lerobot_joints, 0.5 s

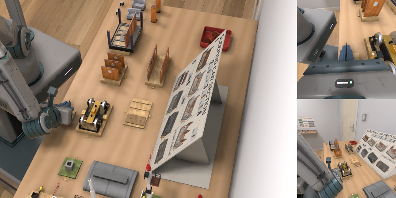R joints 54 32 24 126 23 70 25, 334 -50 16, -26 78 -57, 94 33 1, 2. Torso joints 384. Camera 1103 -671 1190, -36 52 -77, 83 55 -1
{"j1.pos": 54.3, "j2.pos": 31.9, "j3.pos": 24.1, "j4.pos": 125.7, "j5.pos": 22.9, "j6.pos": 70.5, "j7.pos": 25.1, "grip.pos": 2, "t1.pos": 384.4}

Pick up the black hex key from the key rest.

{"j1.pos": 50.8, "j2.pos": 16.3, "j3.pos": 24.6, "j4.pos": 131.0, "j5.pos": 21.2, "j6.pos": 62.9, "j7.pos": 30.4, "grip.pos": 0, "t1.pos": 384.4}
